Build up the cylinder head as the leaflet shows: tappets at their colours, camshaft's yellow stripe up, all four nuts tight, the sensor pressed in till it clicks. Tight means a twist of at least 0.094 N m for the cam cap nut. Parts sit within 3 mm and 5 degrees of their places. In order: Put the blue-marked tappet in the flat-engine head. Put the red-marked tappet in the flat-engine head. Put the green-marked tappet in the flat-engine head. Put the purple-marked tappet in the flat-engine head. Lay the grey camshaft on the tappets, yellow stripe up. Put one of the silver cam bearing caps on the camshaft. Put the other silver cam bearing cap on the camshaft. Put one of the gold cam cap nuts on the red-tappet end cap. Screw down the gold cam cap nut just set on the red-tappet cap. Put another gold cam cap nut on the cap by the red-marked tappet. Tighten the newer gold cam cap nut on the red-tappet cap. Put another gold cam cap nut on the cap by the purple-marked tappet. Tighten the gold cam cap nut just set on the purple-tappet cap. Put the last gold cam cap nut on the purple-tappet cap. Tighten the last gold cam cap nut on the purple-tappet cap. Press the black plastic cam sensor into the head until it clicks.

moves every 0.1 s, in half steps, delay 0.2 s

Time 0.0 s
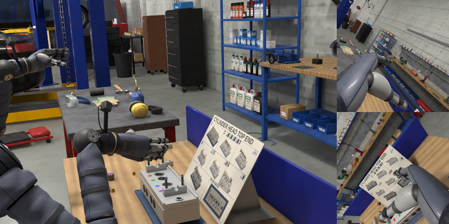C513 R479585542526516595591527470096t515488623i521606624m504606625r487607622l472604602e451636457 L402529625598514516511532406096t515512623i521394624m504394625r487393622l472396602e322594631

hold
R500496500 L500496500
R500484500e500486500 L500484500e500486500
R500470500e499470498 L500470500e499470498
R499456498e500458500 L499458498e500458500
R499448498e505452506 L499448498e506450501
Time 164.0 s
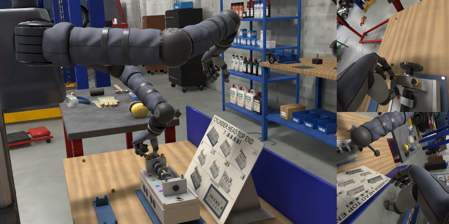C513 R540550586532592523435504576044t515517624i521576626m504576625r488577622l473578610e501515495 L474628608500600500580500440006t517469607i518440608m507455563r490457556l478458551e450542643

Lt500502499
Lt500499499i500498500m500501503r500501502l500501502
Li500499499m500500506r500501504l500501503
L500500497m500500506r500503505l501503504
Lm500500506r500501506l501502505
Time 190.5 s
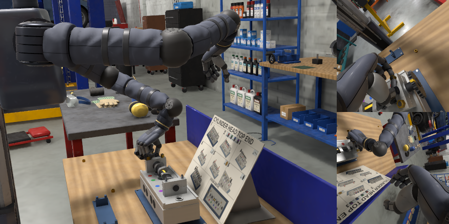C513 R540550586532592523435504576044t515517624i521576626m504576625r488577622l473578610e501516495 L474628607500600500598500518002t519466607i518443609m507455563r490458556l478459551e440553649

L497500500500552500500
L497500500500552500500
L497500500502550499500
L498500501502550499500e515484490
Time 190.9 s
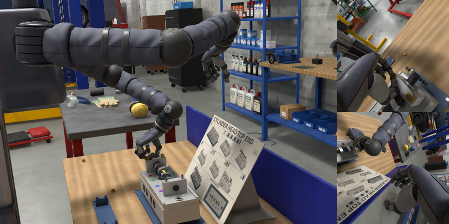C513 R540550586532592523435504576044t515517624i521576626m504576625r488577622l473578610e501515495 L474628607500600500599500484002t519466607i518443609m507455563r490457556l478458550e443551645

L498500501500550500500e524470491
L497500502500548500500t500483490i504516489
L500502503500536500500t498494497i501506497
L500502503500520500500t498501500i500499500
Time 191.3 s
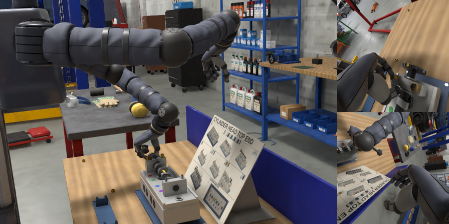C513 R540550586532592523435504576044t515517624i521576626m504576625r488577622l473578610e501515495 L473628607500600500584500446002t522466607i518442609m507455563r490457556l478458550e447547644

L500502503500508500500t498502500i500498500
Lt499504501i500497499
Lt499504500i500496500
Lt498507500i499492499m500501505r500502504l500502504
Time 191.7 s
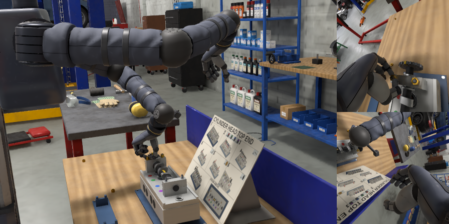C513 R540550587532592523435504576044t515517624i521576626m504576625r488577622l473578610e501515495 L473628608500600500579500439005t521468607i518441609m507455563r490457556l478458550e448546643

Lt496506500i499495499m500501506r500501503l500501503
Lt497501499m499500507r500502507l501502506
L500496500t499498499m499500506r500501504l500501502e506490501
L500482500t500497499m500500505r500500504l501502503e511474504
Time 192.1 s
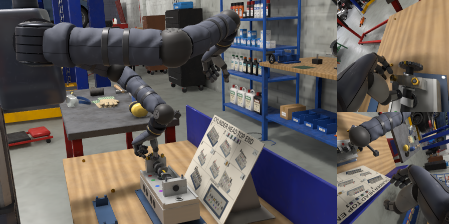C513 R540550586532592523435504576044t515517624i521576626m504576625r488577622l473578610e501515495 L473628607500600500579500439015t518475607i517434608m507456568r490458559l478459553e448546643

L502464499m500500502r500500502l501501503e515462509
L500446500t500499500m500500502r500500502e512456516
L500432500r500500502l500500502e512448519
L498426501r500500502e514440517
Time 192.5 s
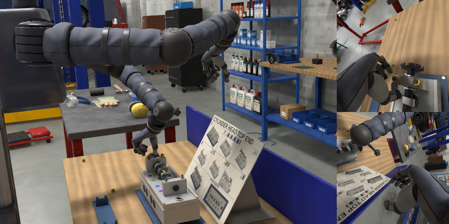C513 R540550586532592523435504576044t515517624i521576626m504576625r488577622l473578610e501516495 L473623607500600500579500439012t518472606i517434608m506456573r490459564l479461558e450539645

L500428500r500501501l500500501e510444515
L500440500r500501501e507450512
L500456500e510458503
L500476500e507472499
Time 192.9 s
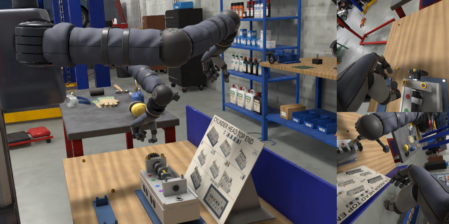C513 R540550587532592523435504576044t515517624i521576626m504576625r488577622l473578610e501515495 L473607607501600500579499439011t517472606i517434608m506456574r490460566l479461559e452527649

hold
hold
hold
hold
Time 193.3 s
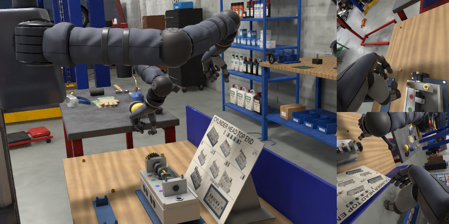C513 R540550586532592523435504576044t515517624i521576626m504576625r488577622l473578610e501515495 L473604607500600500579500439011t517472606i517434608m506456574r490460566l479461559e453524649

hold
L500500503
hold
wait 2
Ri500501500
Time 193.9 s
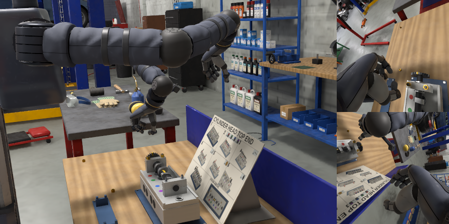C513 R540550586532592523435504576044t515517624i521576626m504576625r488577622l473578610e501515495 L473604608500600500579500439011t517472606i517434608m506456574r490460566l479461559e453524649

Rt500493501i499509501m501491497r500494498l500499500
Rt500483502i496519501m501475480r500480487l502484497
Rt500476500i495522499m502469460r502464465l505465482
Rt500478498i495520497m502480460r502471455l506462460
Rm501492474r502485459l505478456
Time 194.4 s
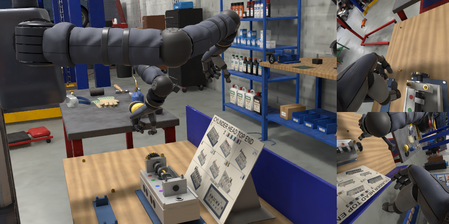C513 R540550586532592523435504576056t515501626i518594627m505551605r488555608l474560606e501515494 L473604608500600500579500439011t517472606i517434608m506456574r490460566l479461559e453524649

Rm500499488l501496471
Rm500499494l499501487
Rm500500496l500501497
Rl500500498
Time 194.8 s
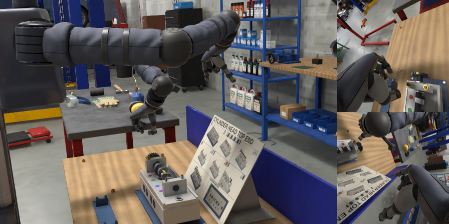C513 R540550586532592523435504576071t515488623i515605624m506544577r490540567l479539562e501515494 L473604608500600500579500439011t517472606i517434608m506456574r490460566l479461559e453524649

hold
Rt500504501i500496501
R497514500498502501500t500514501i500485501 L496490508502500499500
R494532502t501516500i500483498 L492476519502500496500
R481552508497502502500t500513496i500487494 L485466542505500493500
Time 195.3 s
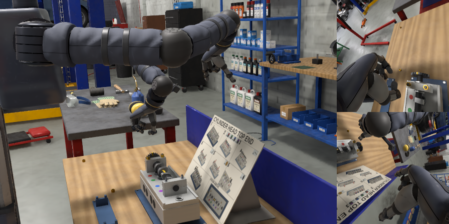C513 R540553586532592522435504576058t515497624i515595625m506544575r490540567l478539560e501516494 L473602609501600501579500439011t517472606i517434608m506456574r490460566l479461559e453523649

R464566513498504504500t500510491i501487483 L476464567508500491500
R446572519498506504500t501511484i501489485 L470466588511500489500
R432572523497506505500t501510486i501490490 L464468597512500486500e445460569
R423568525497506505500t501511490i501490497 L463472598515500483500e439462565
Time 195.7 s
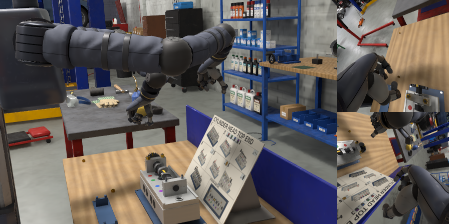C513 R533565589530593520437503578035t516511616i516578610m506544575r490540567l478539560e500523493 L469596622507600506579498439011t517472606i517434608m506456574r490460566l479461559e446517661

R419564526497506505500t501511497i501495500 L463474598515500483500e433466563
R417558527497506505500t501507499i501495500 L464478600515500483500
R415558528496506508500t500502500i500496500e497520512 L464480600515500483500
R415554531496506508500i500496500 L466482596514500486500
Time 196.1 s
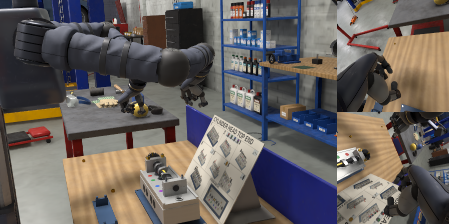C513 R514580595527595515441504581018t517524607i517570608m506544575r490540567l478539560e498529493 L461590646521596517578493438011t517472606i517434608m506456574r490460566l479461559e431509675

R412554531496508508500t500499500 L468484592511500489500
R411552529496508508500t500503500 L472486575508498491500
R413552528496508508500t500502500 L480490556508498494500
R414554527496508508500t500504499i501495498m500500498r500501498l501500498 L489494531505500496500
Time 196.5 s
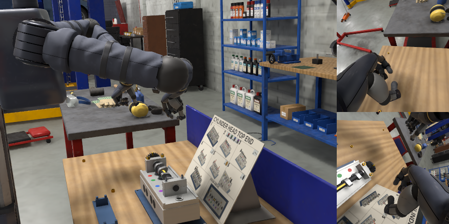C513 R495592601522597510446503584016t517524607i517567608m506544575r490540567l478539560e497533498 L454586664529593524578491438011t517472606i517434608m506456574r490460566l479461559e413506684

R417554527497508510500t500501500i500499500m500500499r500501499l501500499
R417554530497508510500t501504498i501495498m500500499r500501499l500500499 L500500500
R415556528496508508500t500501501i499502501m500500501r500500501l500500501e482536542
R415558528496508508500
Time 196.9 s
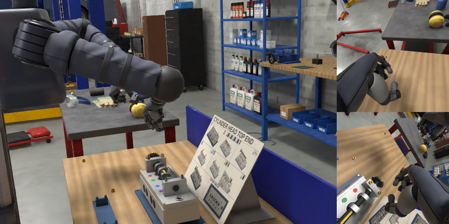C513 R476604607515599507451502587011t517528605i518564607m506543573r490540565l479539559e494541506 L454586667530592525577491437011t517472606i517434608m506456574r490460566l479461559e409506686

R417560527497508510500t500499501
R420562527497508510500i500501500 L500500500
R423564525498508507500
R426568522498508507500
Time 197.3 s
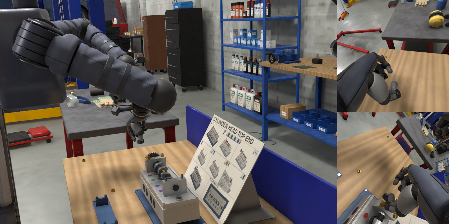C513 R461615612510599503456501590012t517527607i517566608m506543574r490540566l479539560e488551514 L454586667530592525578492437011t517472606i517434608m506456574r490460566l479461559e409506686

R429574523498506507500
R435578523498506507500
R441584519499506506500
R453586514499506506500
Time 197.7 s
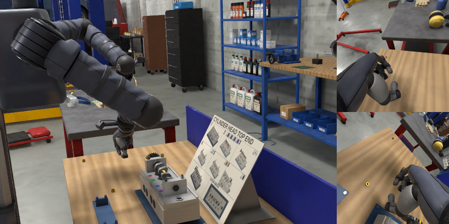C513 R445631617504600501460501592012t517527606i517566608m506543574r490540566l479539560e477563522 L454586667530592525578492437011t517472606i517434608m506456574r490460566l479461559e409506686

R466584512499504506500e433552512
R479572506500504503500e431550503
R490558500e443540499
R497534500501502502500e468522498
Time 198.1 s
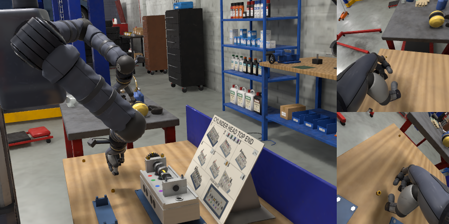C513 R437649620500600499463501593012t517527606i517567608m506543574r490540566l479539560e464573525 L454586667530592525578492437011t517472606i517434608m506456574r490460566l479461559e409506686

R500514500
hold
hold
R500510500e487508500
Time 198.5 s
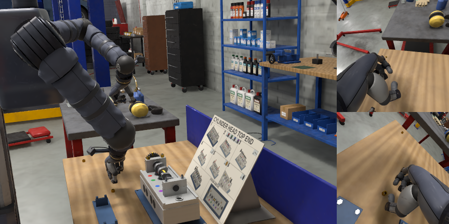C513 R437653620500600500464500593012t517527606i517567608m506543574r490540566l479539560e460576525 L454586667530592525578492437011t517472606i517434608m506456574r490460566l479461559e409506686

R500524500500498500500e474514503
R499538498e473512508
R502542499
R500536500
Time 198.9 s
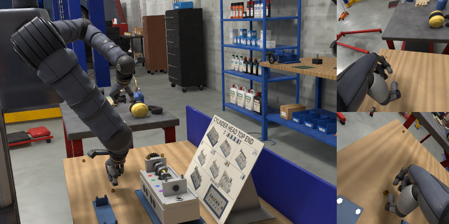C513 R437658620500600500464500593012t517527606i517567608m506543574r490540566l479539560e456578526 L454586667530592525578492437011t517472606i517434608m506456574r490460566l479461559e409506686

R500526500t500504500i500496500
R502516499t500505500i500495500
R500510500
Ri500495500
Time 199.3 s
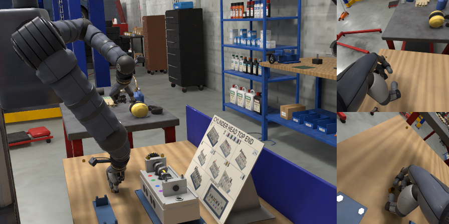C513 R437664620500600500463500593008t517530607i518564608m506543574r490540566l479539560e453579528 L454586667530592525578492437011t517472606i517434608m506456574r490460566l479461559e409506686

Ri501495500
Rt500501500i501495500
Rt500502500i501495500
Rt500500499i500499500
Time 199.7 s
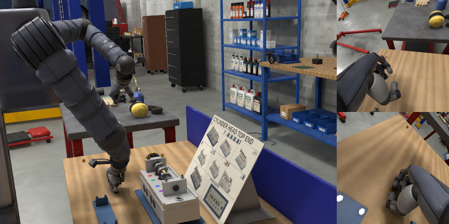C513 R437665620500600500463500593004t517532607i518559608m506543574r490540566l479539560e453579529 L454586667530592525578492437011t517472606i517434608m506456574r490460566l479461559e409506686

Rt500502498i500497498m500500499r500500499l500500499
R500498497t501505497i501495496m500500497r500500497l500500497
R500490500t501506497i501494496l501500497
R500480500500498500500m500500497r500500497
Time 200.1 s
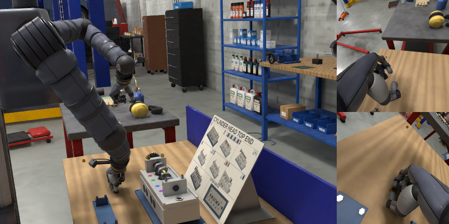C513 R437665620500600500463500593002t517533606i518558608m506543573r490540565l479539559e453579529 L454586667530592525578492437011t517472606i517434608m506456574r490460566l479461559e409506686

R500468500500496500500t500506498i501492497m500500497r500500497l501501497
R503456498500492500500m500500497
R511434491500488500500m500500497r500500497
R519418482500484500500t501506497i502492495m500500497r500500497l500500498
